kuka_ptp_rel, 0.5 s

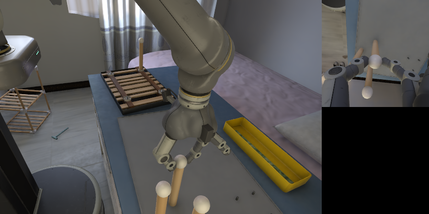R joints 31 46 -10 84 -7 60 -73, 560 -387 986, 0 0 -100, 97 23 0, 27, tips 0 -27 175, 30 120 161, 0 24 178, -30 120 161. Torso joints 852. Base. Camera 406 -676 1366, 25 78 -57, 96 -25 7

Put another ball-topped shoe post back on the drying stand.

PTP_REL {A1 -0.18, A2 -1.48, A3 -0.04, A4 0.27, A5 -0.80, A6 1.43, A7 -0.61}
GRIP(12.1)
SET_thumb({thumb_x 0.0, thumb_y 1.3, thumb_z -0.5})
SET_index({index_x 0.0, index_y -13.2, index_z 8.9})
SET_middle({middle_x 0.0, middle_y -0.5, middle_z 0.1})
SET_ring({ring_x 0.0, ring_y -12.5, ring_z 8.0})
